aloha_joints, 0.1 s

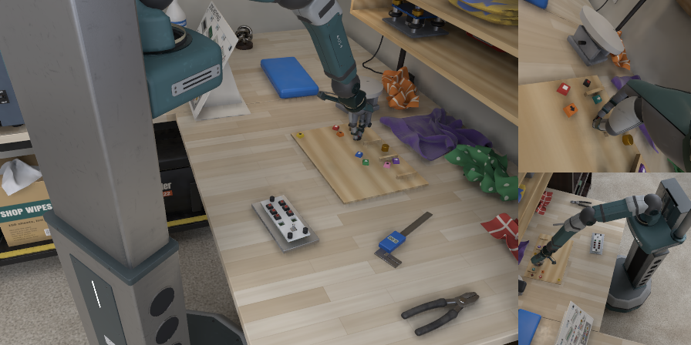R joints 12 94 55 -6 -5, 712 -121 27, 0 -6 -100, 99 -12 0, 1, tips 16 34 125, 16 57 126, 7 44 68. Torso joints 860. Base. Camera -430 -616 761, 64 49 -59, 62 -79 2
[0.201, 1.646, 0.956, -0.111, -0.095, 0.01, 0.016, 0.034, 0.125, 0.016, 0.057, 0.126, 0.007, 0.044, 0.068, 0.860, 0.000, 0.000, 0.000]

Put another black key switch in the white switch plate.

[0.188, 1.649, 0.961, -0.137, -0.301, 0.00, 0.017, 0.039, 0.124, 0.016, 0.051, 0.125, 0.007, 0.044, 0.068, 0.860, 0.000, 0.000, 0.000]
